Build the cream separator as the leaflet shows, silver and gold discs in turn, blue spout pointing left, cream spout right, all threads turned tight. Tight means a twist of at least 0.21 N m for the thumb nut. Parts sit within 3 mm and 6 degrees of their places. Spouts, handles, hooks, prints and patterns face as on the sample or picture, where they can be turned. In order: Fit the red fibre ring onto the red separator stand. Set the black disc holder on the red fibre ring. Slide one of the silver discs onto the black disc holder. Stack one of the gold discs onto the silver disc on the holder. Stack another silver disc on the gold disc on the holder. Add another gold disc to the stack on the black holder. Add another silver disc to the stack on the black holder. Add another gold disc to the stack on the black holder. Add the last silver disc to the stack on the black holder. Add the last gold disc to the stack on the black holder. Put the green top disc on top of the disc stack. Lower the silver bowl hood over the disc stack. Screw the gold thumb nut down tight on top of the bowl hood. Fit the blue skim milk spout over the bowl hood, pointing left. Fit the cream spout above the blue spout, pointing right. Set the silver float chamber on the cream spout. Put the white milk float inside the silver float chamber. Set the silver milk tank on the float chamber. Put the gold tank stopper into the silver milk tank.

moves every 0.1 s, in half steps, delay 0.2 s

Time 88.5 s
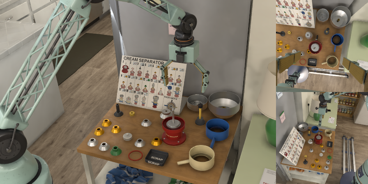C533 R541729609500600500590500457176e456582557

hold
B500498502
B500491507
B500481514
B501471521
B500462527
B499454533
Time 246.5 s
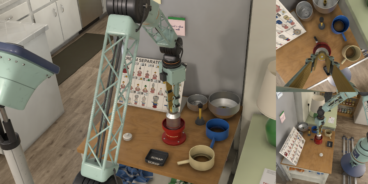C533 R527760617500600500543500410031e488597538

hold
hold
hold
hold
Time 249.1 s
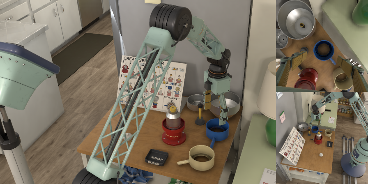C533 R582782618498600499534500406138e525622549

R500516500
hold
hold
hold
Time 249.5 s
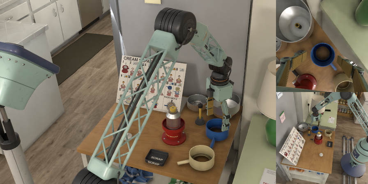C533 R585790619500600500534500406138e528626552

R500506500
R500514500
R501528497
R503538496
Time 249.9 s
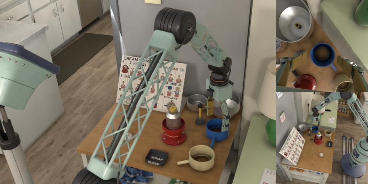C533 R585790618500600500534500406138e528626552

R503538496
R502528499
R502514499
R500506500500500500478
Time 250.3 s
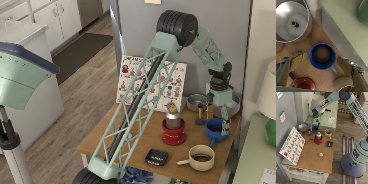C533 R585797618500600500534500406138e530629554

hold
hold
hold
hold
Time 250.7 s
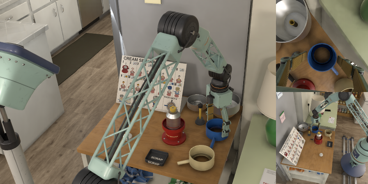C533 R585799618500600500534500406134e531630555

hold
hold
R500492500500500500495
R500476500
R496442500500504500500
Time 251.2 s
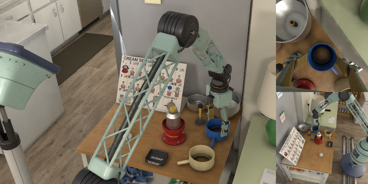C533 R585799618500600500534500406119e531630555

R491410500500510500500
R475384500500520500500
R461376498498530501500
R443378499499542503500
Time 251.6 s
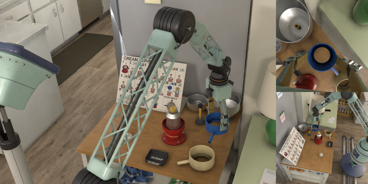C533 R584785618501600501530501405119e527624551

R431384498497552504500
R418394499497562504500
R409402499497568504500
R406416498499570503500
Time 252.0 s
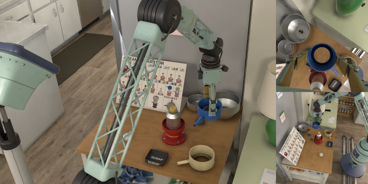C533 R572761618501600501498501400119e514610542

R406430498499572503500
R406444498498572505500
R404454499498572505500
R404468499498572505500
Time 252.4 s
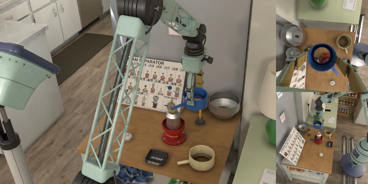C533 R553744617502600501449502414119e498598533

R406480498499570503500
R419506498499560503500
R436526498500548504500
R464540501500528504500
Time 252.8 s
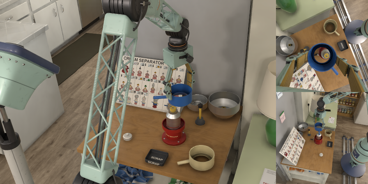C533 R534738617502600501414502449119e487592528

R486536499498512505500
R498524501499502503500
R500512500
hold
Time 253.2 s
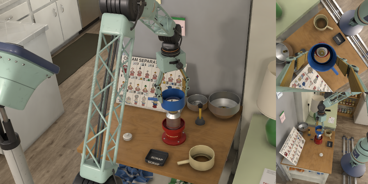C533 R527745617500600500406500466119e484592530

hold
hold
R500504500
R500510500
R498526501
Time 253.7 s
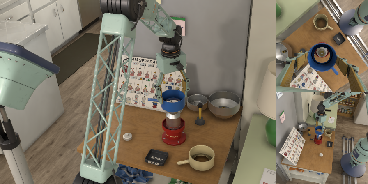C533 R527746617500600500406500465119e485593531

R498538501
R499556503
R501566502
R501572502
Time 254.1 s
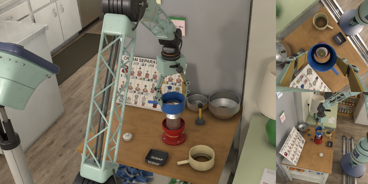C533 R527751617500600500406500465119e486594533

R499570498
R499564498
R500556500
R500542500
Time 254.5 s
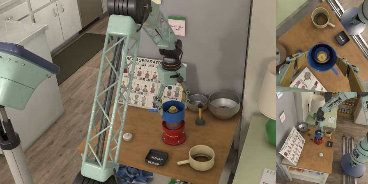C533 R527765617500600500406500465119e489599541

R500528500
R500514500
R500506500
hold
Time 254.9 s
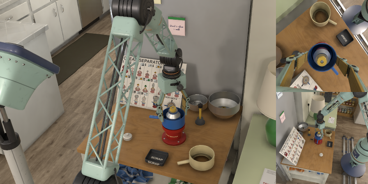C533 R527775617500600500406500465119e492603546

hold
R500500500
hold
R500502500500500500516
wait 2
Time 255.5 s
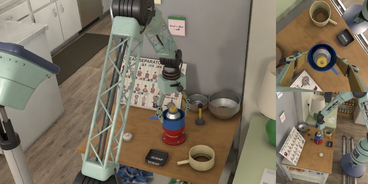C533 R527776617500600500406500465119e492603546

hold
R500498500
R500492500
R500480500
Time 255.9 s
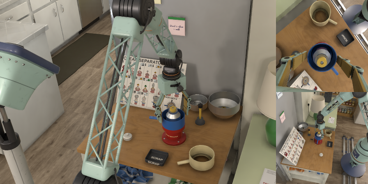C533 R527776617500600500406500465135e492603546

R500452500
R500426500500500500503
R503416494
R509424484498496501500
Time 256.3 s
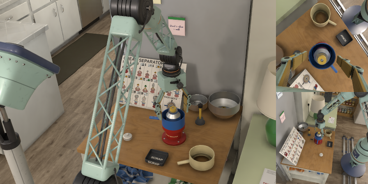C533 R527769617500600500406500465135e491601544

R526450459498488501500
R539474434498480501500
R552504411500474500500
R560526400498472501500
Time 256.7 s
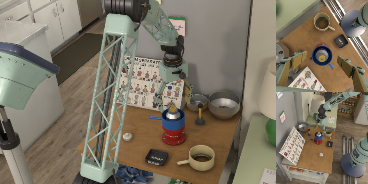C533 R530756612500600501408501460138e488595533

R562542396498472501500
R560552400497472499500
R554560403496472497500
R553568408496474497500
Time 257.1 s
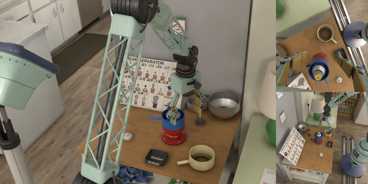C533 R542761592499600502418500443138e494592524

R550578416496476497500
R546582425496478497500
R531580444496484497500
R520572465498490496500
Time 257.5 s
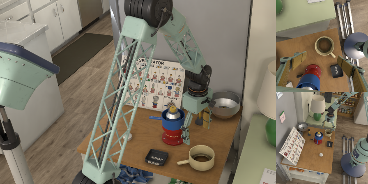C533 R553776573499600501430500428138e505595521

R509554484
R502536495
R500518500
R501508502
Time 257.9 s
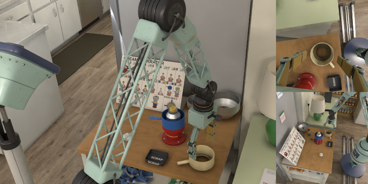C533 R557789567499600501435500424138e515601525

R500504500
hold
hold
hold
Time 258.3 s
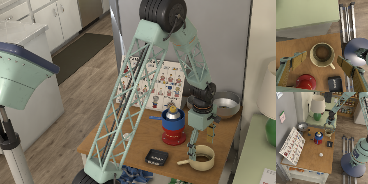C533 R556790567500600501435500424138e516602527

R500504500
R500512500
R502526499
R503536501
R503534501
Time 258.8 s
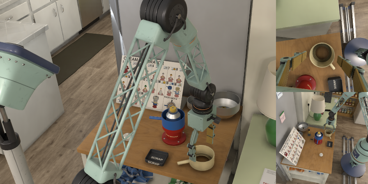C533 R556792567500600500435500424138e517603527

R500526500
R499514498
R500506500500498500477
hold
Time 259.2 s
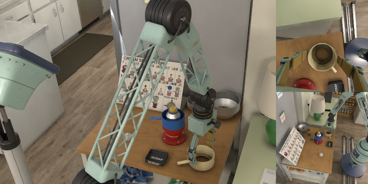C533 R557798567500600500435500424138e521607531

hold
hold
hold
hold
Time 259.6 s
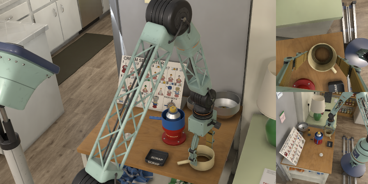C533 R557799567500600500436500423120e521607531

hold
R500492500500500500495
R500480500
R497448504500496500500
R496420509500488500500
R487392518500472500500
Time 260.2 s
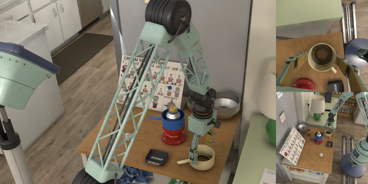C533 R557797567500600500436500424119e520606530

R484384529498456501500
R477390537498444501500
R475404546498436501500
R473420546499432503500
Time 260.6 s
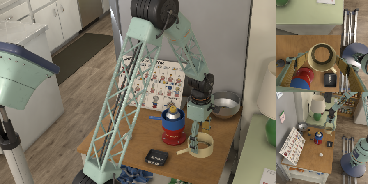C533 R555777570501600500451501413119e508596521

R473428546501430502500
R473440546501430502500
R473446546501432502500
R474452548501432502500
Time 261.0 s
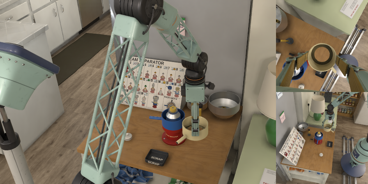C533 R549760579501600499496499400119e496590517

R473456546501432502500
R472460545501432502500
R475466546501432502500
R475468546501432502500
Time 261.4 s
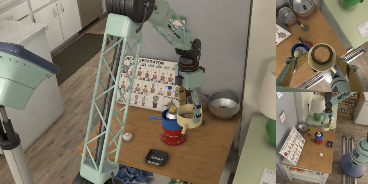C533 R544749589501600499544499410119e490588516

R473470546501432502500
R472476545501432502500
R473480546501432502500
R473484546501432502500
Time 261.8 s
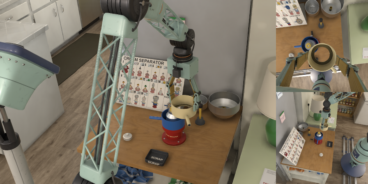C533 R538742598501600499582499442119e487588518

R473486546501432502500
R475494546503432501500
R475502546503434501500
R476518540501440502500
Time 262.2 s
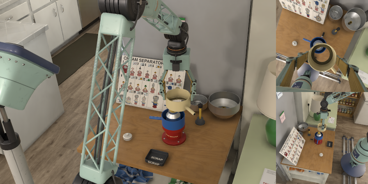C533 R532739608500600499599500488119e484589522

R480532534501450502500
R488536520503470501500
R495530507
R500518500
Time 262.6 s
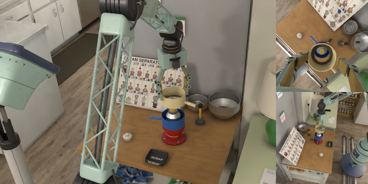C533 R528742616500600499595501531119e484592529

R502508499500500500500
hold
R500500500
hold
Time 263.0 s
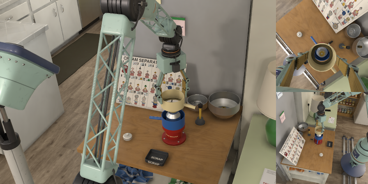C533 R527746617500600500593500536119e485593531

hold
R500504500
R500510500
R500526500
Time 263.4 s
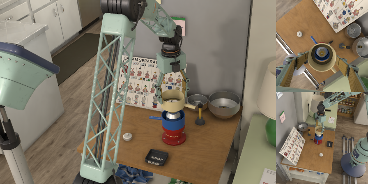C533 R527746617500600500593500536119e485593531

R499540498
R501552497502500499500
R502554499
R500544500
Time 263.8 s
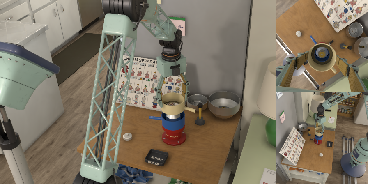C533 R527753617500600499593500536119e486594534

R500532500
R499516498
R500508500
hold
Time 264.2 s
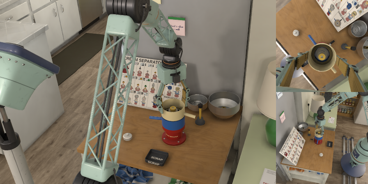C533 R527761617500600500593500536119e488597538

hold
R500500500500500500516
hold
hold
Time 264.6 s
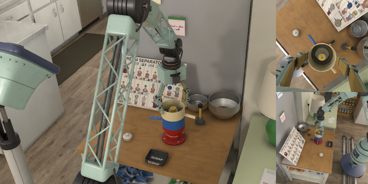C533 R527761617500600500593500536119e488598538

hold
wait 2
R501496502
R501490502
R503472505500498500460
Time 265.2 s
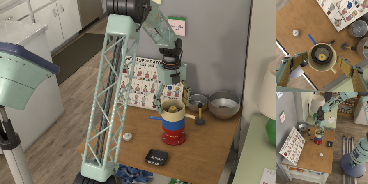C533 R527761617500600500593500536135e488598538

R508450511500494500460
R522440533500482500460
R544448560500466500500
R563468587498454501460
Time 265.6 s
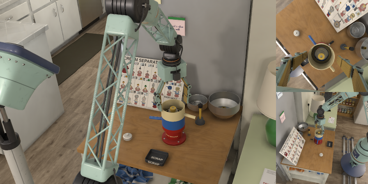C533 R528756618500600500593500538135e487596536

R572490600498448501460
R574510608500444500460
R573526606502444499460
R571542603504446498460
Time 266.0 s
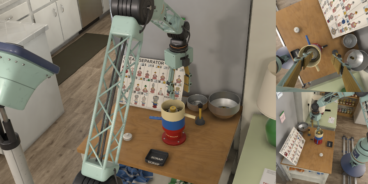C533 R539748633499600499578501563081e493602544

R568556597505448497472
R564572590505452497500
R558584582505458497500
R550600571505464497500
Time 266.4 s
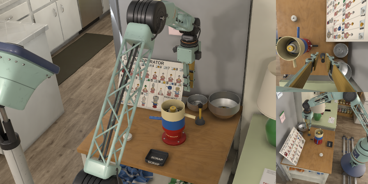C533 R553755654499600498549502587024e504620561

R539612556505470497500
R528612539505478497500
R517598523505488497500
R507574510
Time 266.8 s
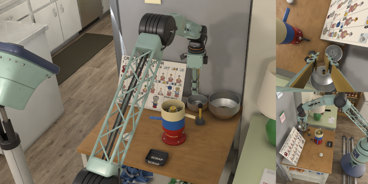C533 R563773668498600498524502597024e513640576

R502550504
R500532500
R500514500
R500506500
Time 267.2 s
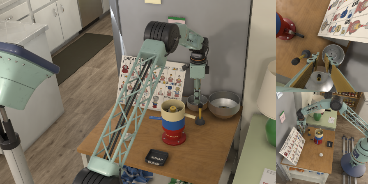C533 R566789671499600499519501598024e516649581

hold
hold
hold
R500504500
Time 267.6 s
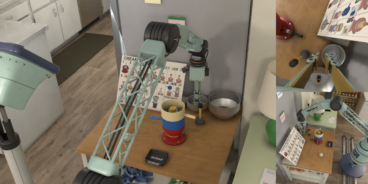C533 R566791671500600500519500598024e516649581

R500512500
R501528502
R501540502
R499540503
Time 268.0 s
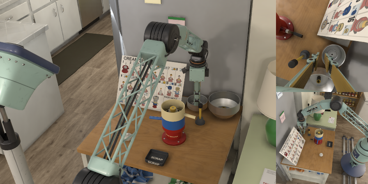C533 R566793671500600500519500598024e516649581

R498528501
R500514500
R502506499502498499476
hold
